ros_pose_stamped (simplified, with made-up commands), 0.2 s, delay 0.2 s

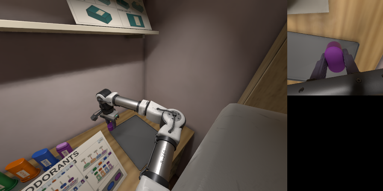R 700 -202 168, -1 0 -100, 92 40 -1, 35. Base. Head -42 31. Camera 237 -61 656, 64 -58 -51, -67 -74 0
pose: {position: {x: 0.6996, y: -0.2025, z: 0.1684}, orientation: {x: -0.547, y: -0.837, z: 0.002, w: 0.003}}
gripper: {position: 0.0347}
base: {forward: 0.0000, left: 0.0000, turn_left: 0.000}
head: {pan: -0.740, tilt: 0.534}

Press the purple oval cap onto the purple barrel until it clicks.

pose: {position: {x: 0.7646, y: -0.1042, z: 0.1675}, orientation: {x: -0.658, y: -0.753, z: 0.000, w: 0.000}}
gripper: {position: 0.0247}
base: {forward: 0.0001, left: 0.0000, turn_left: 0.000}
